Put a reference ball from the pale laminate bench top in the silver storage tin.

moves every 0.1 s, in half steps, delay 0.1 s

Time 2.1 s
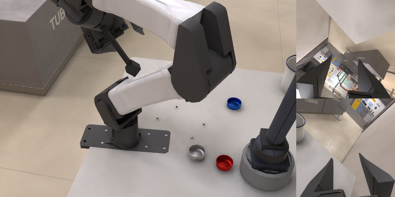C540 R643624430497538593571436528075 L486614437531560574418556489075

hold
L504504504496502500500
L510510510490506502460
L520520514482512506460
L530530514474516508467
L538538510472518512500
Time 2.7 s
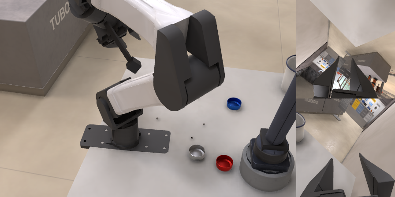C540 R643624430497538593571436528075 L489616439534566567416553490024

L542542508474518518500
L548540506478518524500
L554540506482520528500
L558540502488518530500
L564542496494518532500
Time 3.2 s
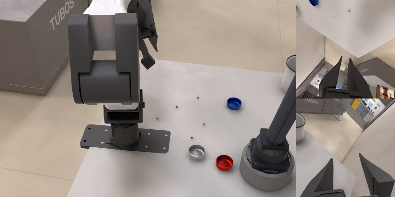C540 R643624430497538593571436528075 L501624440531583547407536499020

L570542488500520532500
L570542482508520530500
L572540476516520526500
L572540470520520522500
L562546468522520518500
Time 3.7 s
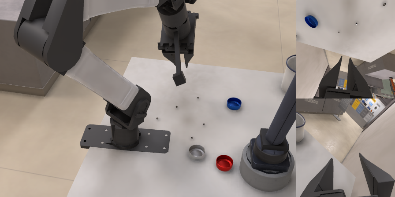C540 R643624430497538593571436528075 L519633436519586548402511518020

L548554466522518514500
L530554472516512510500
L514546484510506504500
L502530494504502502500
hold
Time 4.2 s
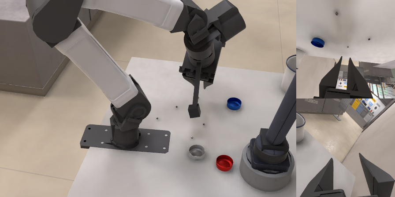C540 R643624430497538593571436528075 L528644430519580557405501530020

hold
L498508500
L498518504498498500500
L498528508496496498500
L498532506
L498530504496498498500
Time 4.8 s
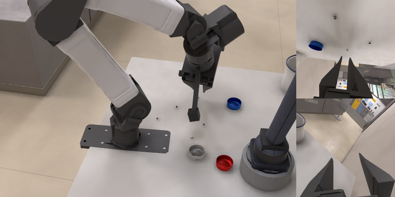C540 R643624430497538593571436528075 L528647431518581556404501529020

L498526502
L498522502
L498518500
L498516500
L498514500
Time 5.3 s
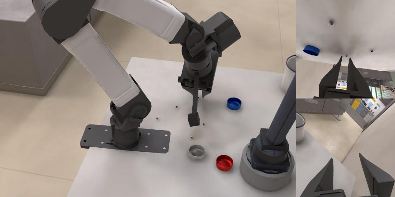C540 R643624430497538593571436528075 L528652432519581556404503528020

L498512498
L498510498
hold
hold
L496508498498500502495
L496506498498500502479
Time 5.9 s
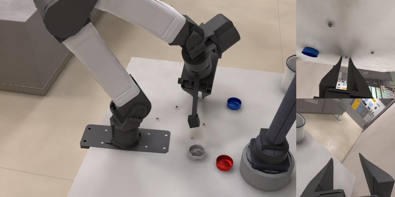C540 R643624430497538593571436528075 L528652432519581556404503528020

hold
hold
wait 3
L498498498496506502500
L498486494496512502500
L498466484496524504500
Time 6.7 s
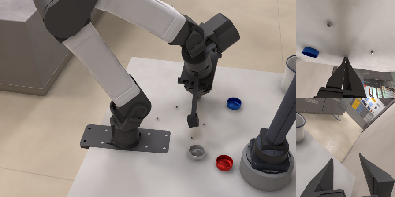C540 R643624430497538593571436528075 L527652432519582554405503530003

L502446474496534504500
L506442462496540502500
L504450450496542502500
L500464438496542504500
L498472434494542506500
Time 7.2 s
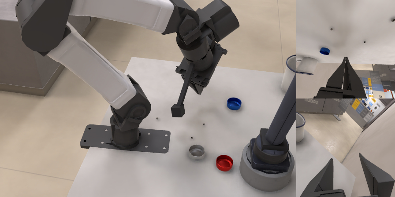C540 R643624430497538593571436528075 L527642423530585544417501556003

L498480432494542506500
L498484430496542504500
L498488426496542504500
L498492426494540504500
L496498426494540504500
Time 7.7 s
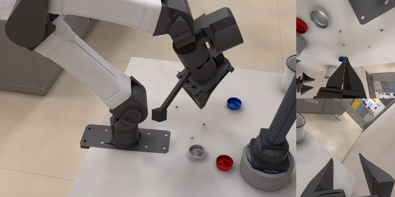C540 R643624430497538593571436528075 L526640406538588528442499581003

L494504426494540504500
L494512428494540504500
L492522430494540506500
L492532440494536508500
L492538456496532508500
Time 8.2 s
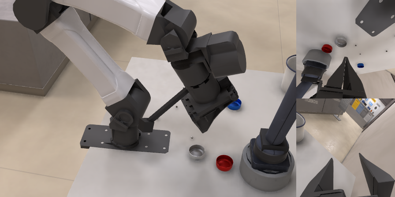C540 R643624430497538593571436528075 L525642389542590510472502596003

L494534472496524504500
L496526486498516502500
L498514494498510502500
hold
hold
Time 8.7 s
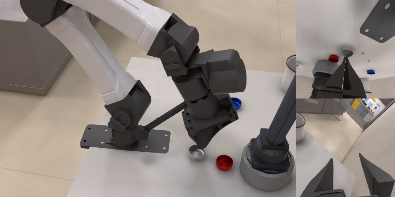C540 R643624430497538593571436528075 L524647384541591502486504599003

hold
L492510498500500500500
L488514498500500498500
L490516498500500496500
L496516498
L498516498
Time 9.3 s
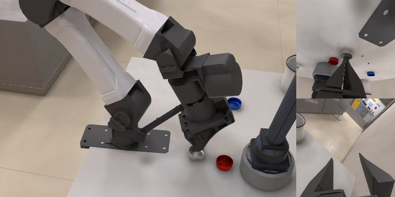C540 R643624430497538593571436528075 L522649384541591502487504599003

L500512500
L500508502
hold
hold
hold
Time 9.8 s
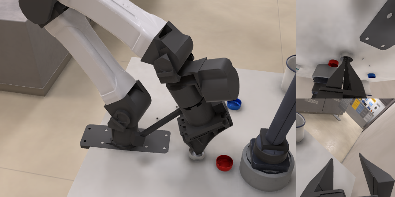C540 R643624430497538593571436528075 L522651383542591502487504599003

L500504500500500498510
L500504500500500498506
hold
hold
L500494502
L502480500
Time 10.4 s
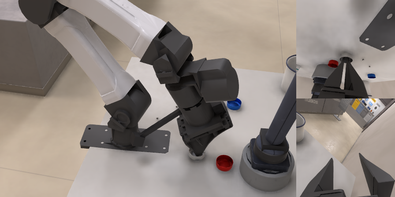C540 R643624430497538593571436528075 L522651383542591502487504599008

L502456500
L506430500
L506418500500500498540
L502418500500500500540
L498430500502500502540
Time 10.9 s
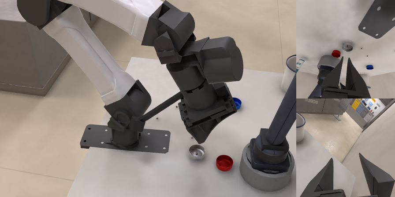C540 R643624430497538593571436528075 L522638384542591502487504599025

L498448500502500502539
L498468500
hold
hold
hold
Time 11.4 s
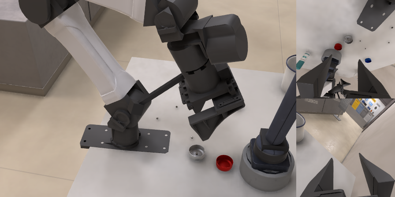C540 R643624430497538593571436528075 L522630384541591502487503599075

hold
hold
hold
hold
hold
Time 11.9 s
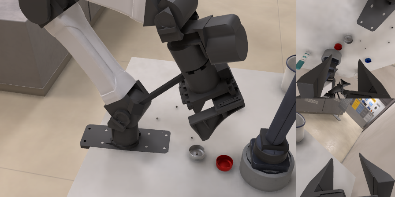C540 R643624430497538593571436528075 L522630384541591502487503599075

hold
hold
hold
hold
hold
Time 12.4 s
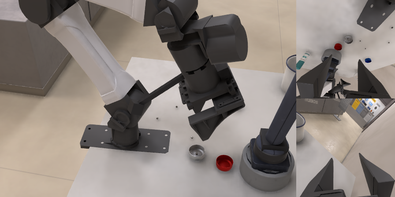C540 R643624430497538593571436528075 L522630384541591502487503599075

done
